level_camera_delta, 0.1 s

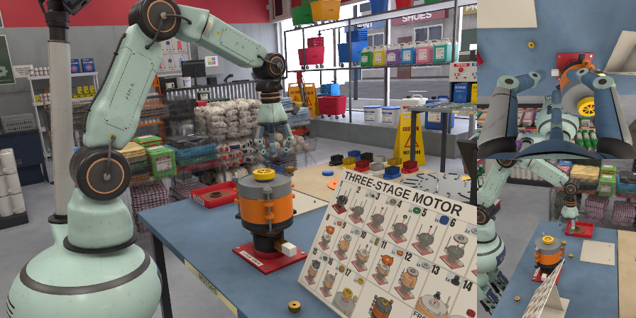R 86 258 1111, 0 100 -1, 2 -1 -100, 38, tips 0 -27 147, 24 14 146, -24 14 147. Base. Camera 1327, -2 24 97, 100 8 0

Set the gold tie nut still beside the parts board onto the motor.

R485519534501448501500t500500500i500500500m500500500 B500500500
